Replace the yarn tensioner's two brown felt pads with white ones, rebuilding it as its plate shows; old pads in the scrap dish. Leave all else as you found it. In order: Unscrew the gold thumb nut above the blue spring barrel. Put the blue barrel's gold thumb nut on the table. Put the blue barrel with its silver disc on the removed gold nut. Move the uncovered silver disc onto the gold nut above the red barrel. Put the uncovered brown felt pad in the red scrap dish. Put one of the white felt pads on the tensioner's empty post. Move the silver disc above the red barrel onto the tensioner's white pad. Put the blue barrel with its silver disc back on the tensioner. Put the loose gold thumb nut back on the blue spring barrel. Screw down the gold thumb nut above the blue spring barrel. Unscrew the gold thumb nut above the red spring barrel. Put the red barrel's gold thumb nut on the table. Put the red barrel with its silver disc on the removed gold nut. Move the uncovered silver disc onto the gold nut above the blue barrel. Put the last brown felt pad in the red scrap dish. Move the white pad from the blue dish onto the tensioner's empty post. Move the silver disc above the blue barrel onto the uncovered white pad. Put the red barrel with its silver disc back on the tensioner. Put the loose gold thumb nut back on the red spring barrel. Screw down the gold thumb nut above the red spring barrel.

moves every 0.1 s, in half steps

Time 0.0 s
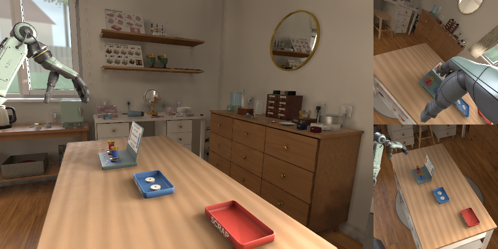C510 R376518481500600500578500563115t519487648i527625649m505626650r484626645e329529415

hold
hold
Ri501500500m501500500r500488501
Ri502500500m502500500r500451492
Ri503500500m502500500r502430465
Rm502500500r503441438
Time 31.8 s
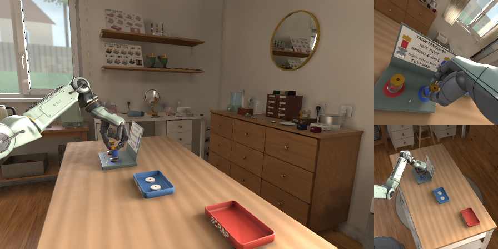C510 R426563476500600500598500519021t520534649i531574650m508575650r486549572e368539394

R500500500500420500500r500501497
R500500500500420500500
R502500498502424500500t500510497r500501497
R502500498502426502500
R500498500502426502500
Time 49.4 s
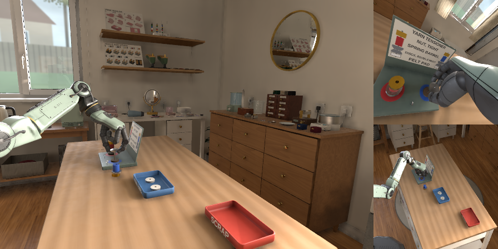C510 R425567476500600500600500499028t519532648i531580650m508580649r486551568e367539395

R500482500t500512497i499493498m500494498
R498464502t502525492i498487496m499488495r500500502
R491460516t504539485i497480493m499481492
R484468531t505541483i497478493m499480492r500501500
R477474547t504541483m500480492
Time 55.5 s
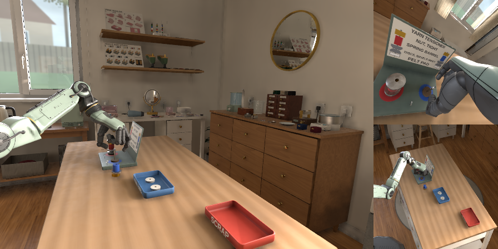C510 R426568475500600500600500499033t522522632i520596642m508552590r487548580e367539395

R500514500t501504495i503491486
R500516500t501506497i500498502
R500516500t501514495i501489502m500500497r500501498
R498516498t500500499i501499495m500501500r500501500
R498516498t500496501i501501492m500500501r500500501
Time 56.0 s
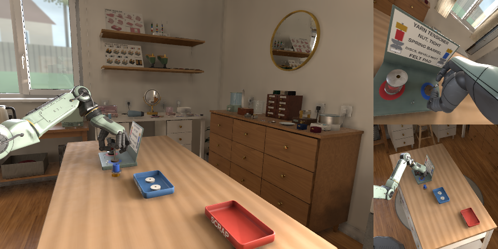C510 R425572475500600500600500499020t522530627i522586633m508553589r487549579e367540394

R500516500i500504494
R500516500t500498501i500499499
R500516500t500499500i500499499
R500516500
R500514500
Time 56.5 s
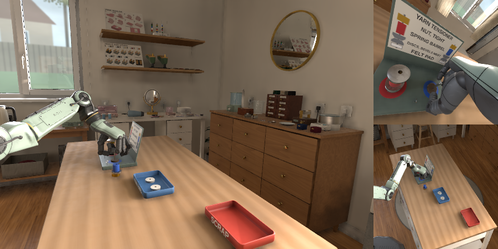C510 R425577475500600500600500499026t522525628i522588630m508552590r487548580e366541393

R500514500
R500516500
R500516500
R500516498
R500514498
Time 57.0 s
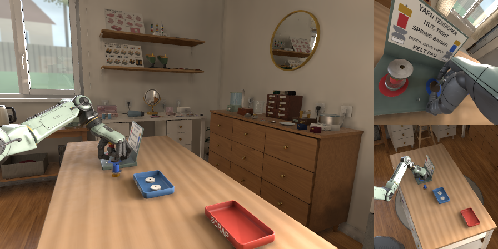C510 R426580475500600500600500499026t522525628i522588630m508552590r487548580e366542392

R500512500
hold
R500502500
Ri500500501
hold
Rt500501500i500499501
Rt500505500i501496500
Ri501495500
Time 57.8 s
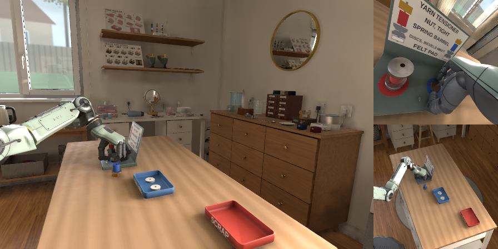C510 R426582475500600500600500499022t522528628i523586630m508552590r487548580e366542392

Rt500504500
Rt500502500i500496500
Rt500502500i500496501
Rt500502500i500496501
Rt500501500i500499501
Rt500500499i500499499m500500499r500500499
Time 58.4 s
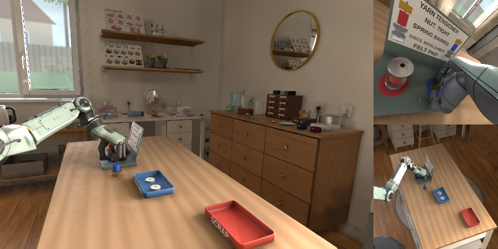C510 R426582475500600500600500499016t522531629i523580630m508552590r487548580e366542392

Rt500502499i500497499m500500496r500500497
Rt501504498i501496498r500500496
Rt500504499m500500496r500500496
Rt500505499i501494499m500500496r500500496
Rm500500496r500500497
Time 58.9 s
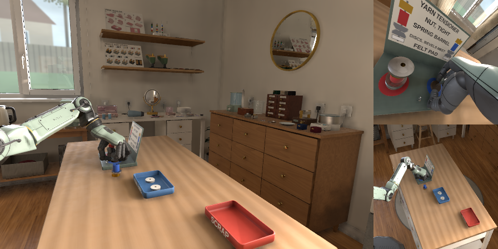C510 R426582475500600500600500499014t523532628i523579630m508552584r487548574e366542392

Rt500505499m500500496r500500497
R500500500t500506498i501494498m500500496r500501497
R500492500m500500496r500501497
R500480500m500500496r500501497
R500474500
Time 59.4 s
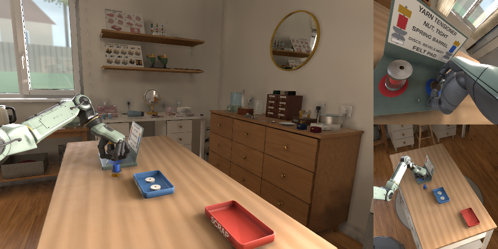C510 R426579475500600500600500499013t523534628i523578630m508553577r487550570e366542392

R500474500t500505499m500501498r500501498
R500472500
R500472500
R500474500498500500500t500505498r500501499
R500474500
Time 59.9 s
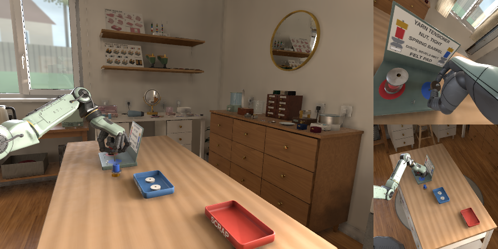C510 R426572475500600500600500499013t523533629i524578630m508553576r487551568e366540394

R500472500
R500474500
R500474500
R502474498
R508472492
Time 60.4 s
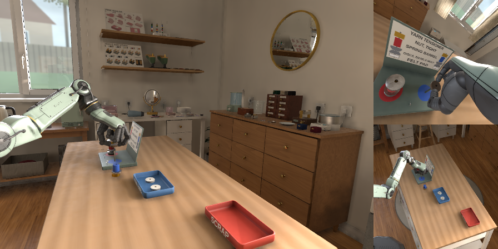C510 R426565475500600500600500499013t523534629i524578630m508553576r487551567e367539395

R517472485500502500500
R528482474500506500500
R538494462500506500500
R551502449500508500500
R562506440500510500500
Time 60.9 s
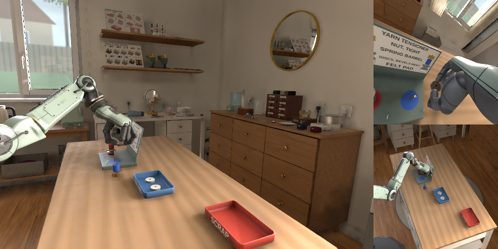C510 R435562466500600500600500494013t523534629i524578630m508553576r487551567e371540392

R570508432500512500500
R574508428500512500500
R574508428500512500500
R574508428498512500500
R574508428498512500500
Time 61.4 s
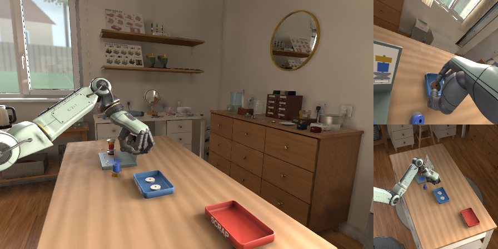C510 R457564445499600500598501482013t523534629i524578630m508553576r487551567e379542384

R574508428500514498500
R576508426500514498500
R574508426500512498500
R574508428500512498500
R574508428498512500500
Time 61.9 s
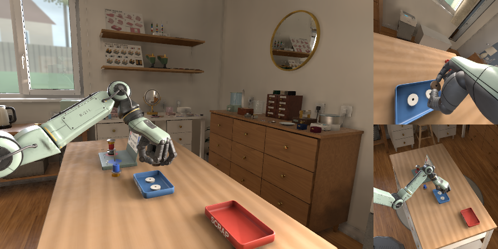C510 R478567424500600500595500470013t523534629i524578630m508553576r487551567e388542376

R574506428498512500500
R574508428500512498500
R574508428500512498500
R574506428500512498500
R574506428500512498500
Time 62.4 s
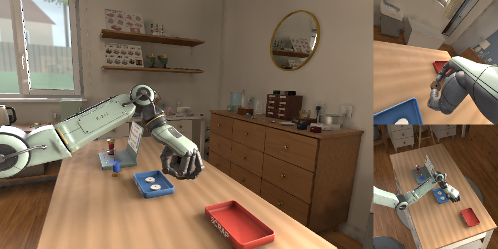C510 R499569404499600500591500459013t523534629i524578630m508553576r487551567e399539370

R574508428500514498500
R574508428500514498500
R574506428500512498500
R574506428500512498500
R572508430500512498500
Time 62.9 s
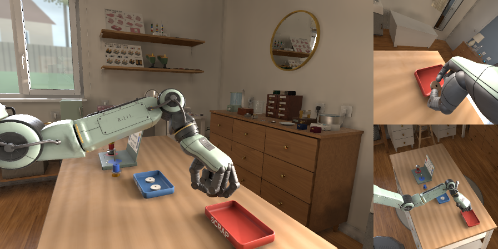C510 R518571386500600500586500449013t523534629i524578630m508553576r487551567e412531364

R564506438498510498500
R553506449498508498500
R544512461500508498500
R536520468500506498500
R521528481
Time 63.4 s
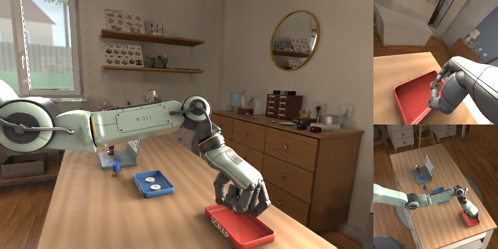C510 R533575372500600500582500442013t523534629i524578630m508553576r487551567e423521360

R506534492500502500500
R500522500
hold
hold
hold
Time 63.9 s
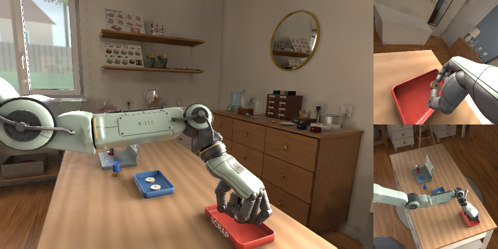C510 R533579371500600500581500442013t523534629i524578630m508553576r487551567e424520360

R500514502
R500526502500500498500
R500528500
R498522500
R498512500
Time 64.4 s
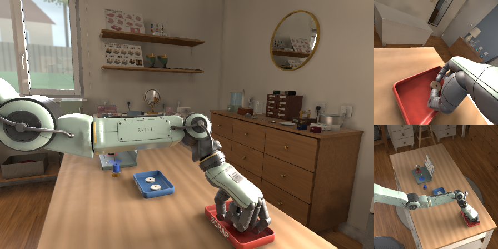C510 R533585371500600500581500442013t523534629i524578630m508553576r487551567e423520360

R500504500
hold
hold
Rt501504499i501495499
Rt500501500i500498500
Rt500499500i500501500
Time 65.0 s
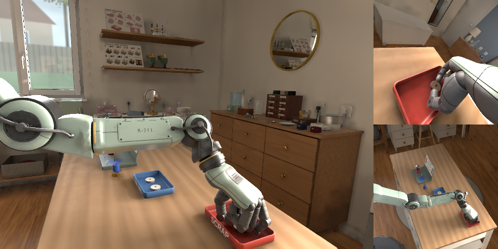C510 R533585371501600500581500442013t523533629i524578631m508553576r487551567e424520360

hold
Rt500499499i500501499
Rt500499500i500501500
Rt500497500i500503500
Rt500495500i500504500
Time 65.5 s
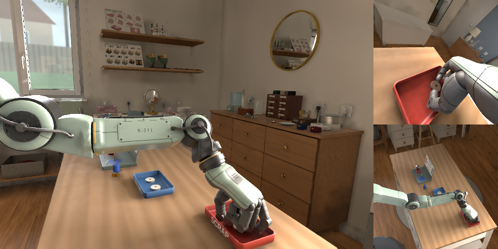C510 R533585371501600500581500442017t523531629i523581631m508553576r487551567e423520360

Rt500497500m500500502r500499502
Ri499501500m500499507r500498506
R500498500t499501500i499500500m500500507r500499506
R500484500m500500507r500499507
R500464500m500500507r500499506
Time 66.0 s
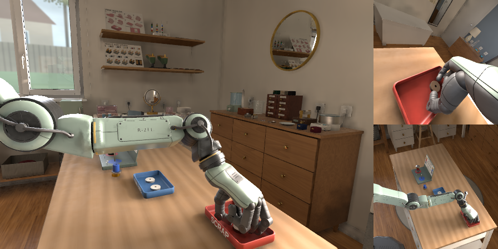C510 R533584371500600500581500442021t522528629i523584630m508553584r487550574e423520360

R500444500r500499505
R500434500
R500440500m500500501
R500456500m500500501r500500501
R500478500
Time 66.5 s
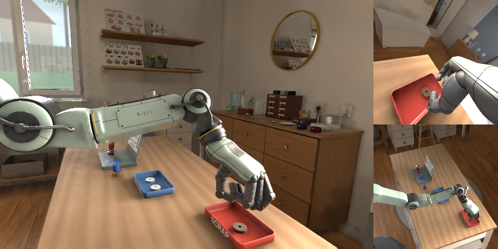C510 R533569371501600500581499442020t522529629i523584630m508553589r487549579e423520360

hold
hold
R485500513t500498500i500502500
R468500528t500495500i499505500
R449502545t499492504i499508504
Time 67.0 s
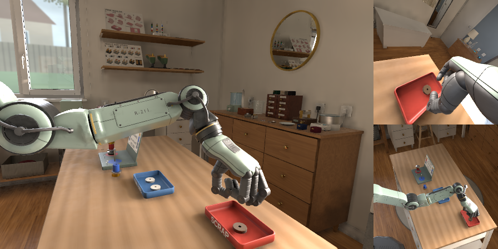C510 R529568375501600500581500442023t522527629i522586630m508553590r487549580e421522361

R434504558500502502500t497491508i498509509
R428504564i498507508
R426504566
R426504566500502500500t499499502
R426504566t500499502
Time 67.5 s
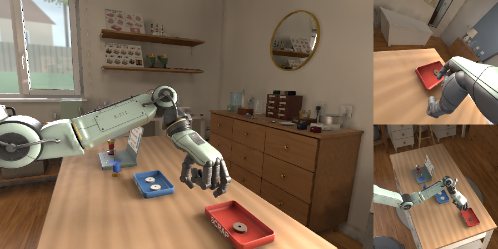C510 R510569392501600500580499441037t519518637i520596639m508553590r487549580e408533368

R426504566500502502500
R426504564t501499501
R426504564500502502500
R426504566
R428502566500502502500
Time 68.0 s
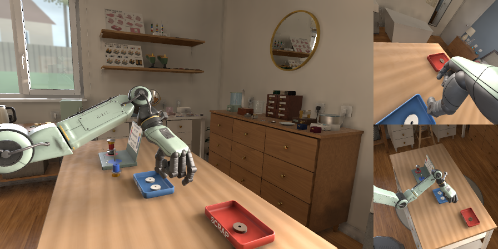C510 R490570410501600500579499439038t520517639i520596639m508553590r487549580e397538375

R430504562
R441506553
R451508543
R466516532
R479522519500502502500
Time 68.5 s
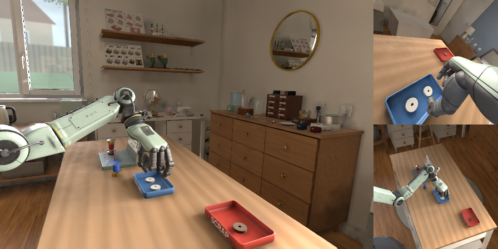C510 R474572423501600500579499439038t520517639i520596639m508553590r487549580e389540380

R489516509
hold
R500500500
hold
R500502500
R500514500
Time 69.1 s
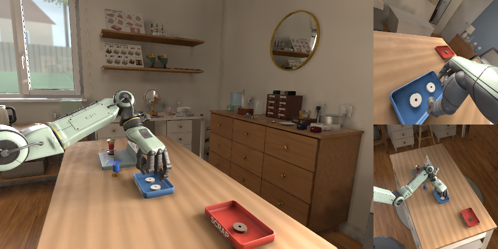C510 R473574424500600500578500438038t520517639i520596639m508553590r487549580e389540380

R500528498
R498538500
R496538502
R492522506
R487506509
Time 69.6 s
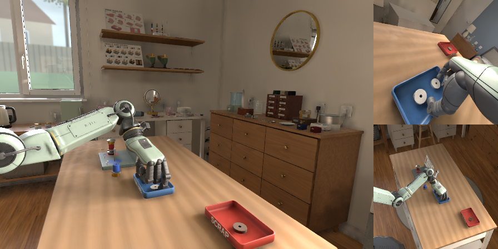C510 R472582425500600499578500438038t520517639i520596639m508553590r487549580e387541379

R485498511
R487498511
R494500506
hold
hold
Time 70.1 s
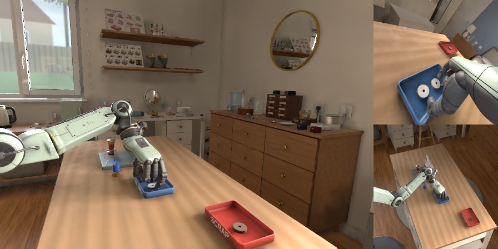C510 R470582427500600500578500438038t520517639i520596639m508553590r487549580e386541380

hold
R504500496t501504494i501496494
R509498490t502507490i502493491
R511498489t502509491i502491492
R511500489t500501500i500500501
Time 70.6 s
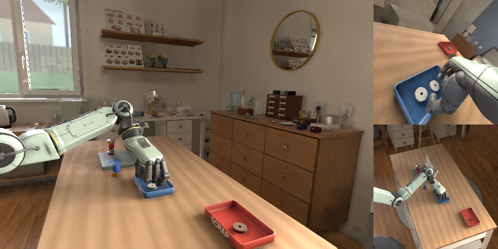C510 R472582425500600500578500438026t522525629i522587631m508553590r487549580e387541379

R506500492t500501501i500499500m500500498r500500499
R504500494t500499499i500498499m499500500r500499500
R502504496t501502497i501498497m500500501r500500501
R502508498t501502498i501498499m500500501r500500501
R500512500t500503499i500497500
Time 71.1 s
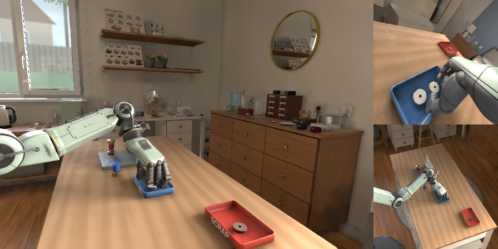C510 R473583424500600500579500438025t522525629i523586630m508553590r487548580e387542379

R500514500i500499500
R500512500t500502499i500498499m500500499r500500499
R500508500t501500500i500499500m500499500
Rt500499500m500499500
Rt500502500i500498500m500500499r500500499
Rt500505499i500495499m500500496r500500496
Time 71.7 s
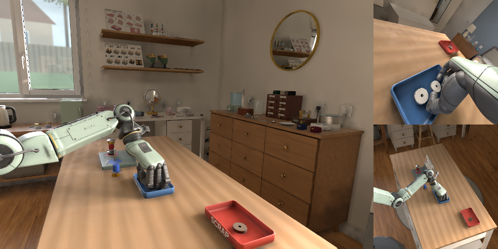C510 R473585424500600500578500438022t522527628i523584630m508552589r487548579e387542378

Rt501506499i501494499
Rt500500501i500500501m500500502r500500502
Rt500498501i500501501
Rt500501500i500499500m500500502r500500502
Rt500505499i500496499m500500496r500500497
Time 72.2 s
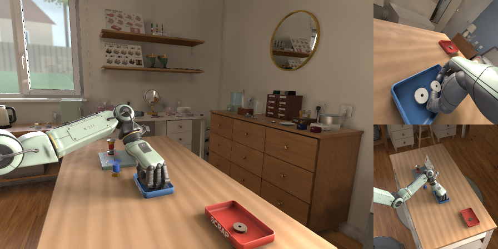C510 R472586424500600500578500438017t522530629i523580630m508552589r487548579e387542378

Ri500495499
Rt500505499i501495499m500500496r500500496
Ri501495499m500500496r500500497
Rt501505499i501495499m500500496r500500497
Rt501505498m500500496r500501497
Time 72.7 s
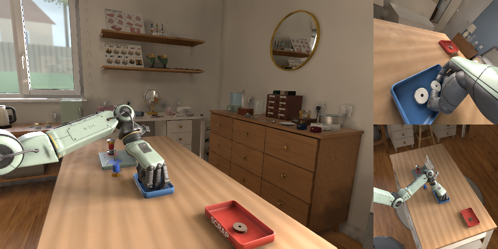C510 R473586424500600500578500438013t522532628i524578630m508552583r487548574e387542378

R500498500t501506498i501495499m500500496r500501497
R500486500m500500496r500501497
R500472500
R498460504500498500500i500494498m500501498r500501497
R492458508500496500500
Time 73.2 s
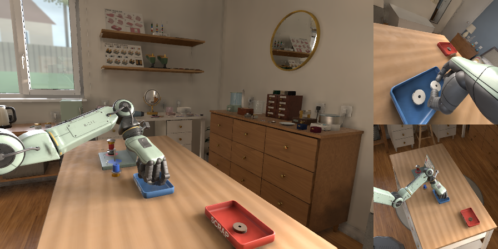C510 R472580424500600500579500439012t523534628i524578630m508552577r487550569e387541379

R481462519500492500500
R472470530500488500500m500501499r500502499
R461474542500486500500
R453476551500482500500
R444474561500478500500
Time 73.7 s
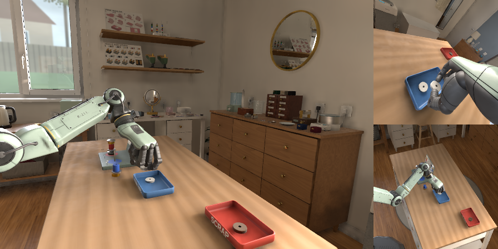C510 R465572432500600500585500447013t523534628i523578630m508554576r487552567e383541382

R438472568500474500500
R436470570500474500500
R436472568500476502500
R436472568500474502500
R436470568502474500500
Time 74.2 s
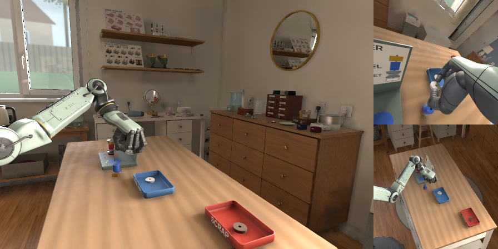C510 R446564453500600499596499471012t523534628i523578631m508554576r487552567e376540389

R438472566502476500500
R440474565500476502500
R442482565500476502500
R446494559502478500500
R457520546502482500500
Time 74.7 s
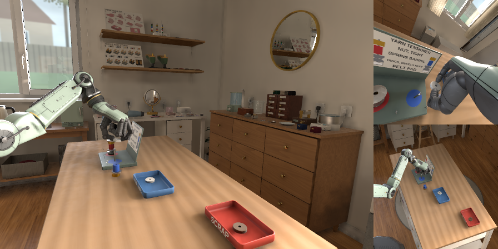C510 R429558471501600500600499493012t523534628i523578631m508554576r487552567e369538396

R472542530500488502500
R487542513t499503499i501494497
R496530504502498500500
R500516500
R500504498
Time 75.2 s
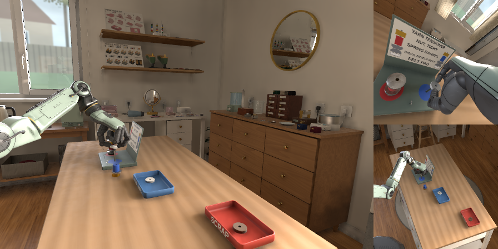C510 R425567475500600500600500499012t523534628i523577630m508554576r487552567e367539395

hold
hold
hold
R500484502
R496470508
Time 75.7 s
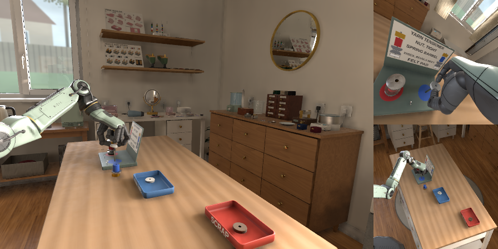C510 R425566475500600500600500499012t523534628i523577630m508554576r487552567e367539395

R488464525
R479468543
R475478553
R473488556
R475492557
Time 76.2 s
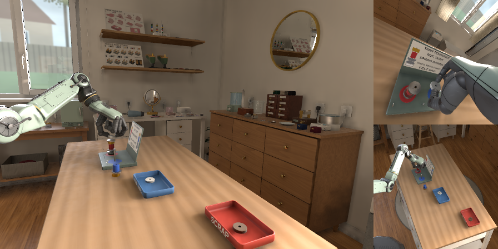C510 R420559486500600500600500499012t523534628i523577630m508554576r487552567e366531405

R475496553
R477506547
R482514539
R489518523
R496518508
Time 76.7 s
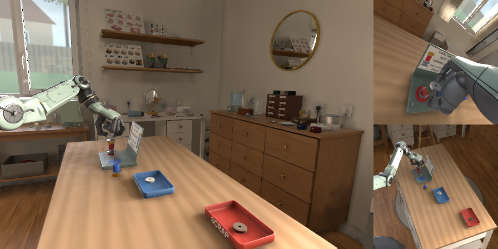C510 R415561498500600499600500499012t523534628i523577630m508554576r487552567e364523413

R500512500
hold
hold
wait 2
R500502500
R500506500500502500500
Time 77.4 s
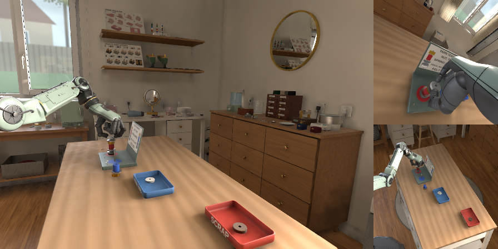C510 R415563498500600500600500499012t523534628i523577630m508554576r487552567e364524412

hold
hold
Rt500502500i501495498
Rt500501500i500498499
Rt500499500i500501500
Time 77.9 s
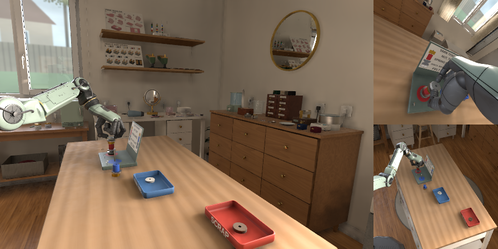C510 R415563498500600500600500498012t523534629i523577630m508554576r487552567e364524412

hold
Rt500499500i500501500
Rt500499500i500501500
Rt500496500i499504500
Rt500494500i499507500m500499504r500498503
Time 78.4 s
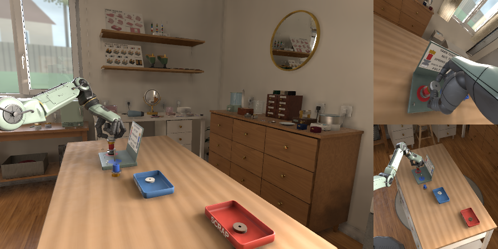C510 R414563498500600500600500498016t523532629i523580630m508554576r487552567e364524412

Ri499505500m500499507r500497507
Rt500498500m500500507r500497508
R500500500m500500507r500498508
Rt500501500m500500507
Rr500500503
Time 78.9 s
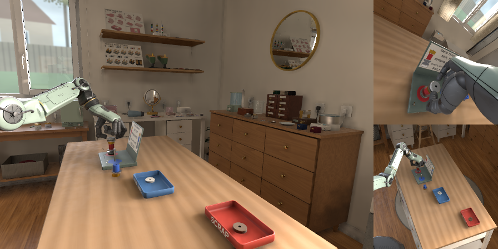C510 R415563498500600500600500498022t523527629i522585630m508553585r487548577e364524412

Rr500500502
Rm500500501
hold
hold
hold
R498500498
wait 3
Rt500503500i501497500
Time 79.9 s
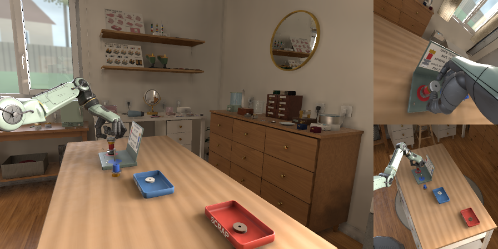C510 R414563498500600500600500498022t523528629i522585630m508553589r487548580e364524412

Rt500505500i501495500
hold
Ri500495500
Ri500495500
Rt500498500i500499500
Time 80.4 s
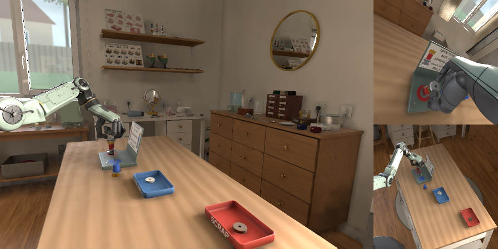C510 R414563498500600500600500498015t522532629i523578631m508553589r487548580e364524412

Rt500501499i500498499m500500499r500500498
R500500500t500502498m500500496r500500496
Rt500504499i501496499
Rm500500496r500500496
Rt500504499i501495498m500500496r500500497
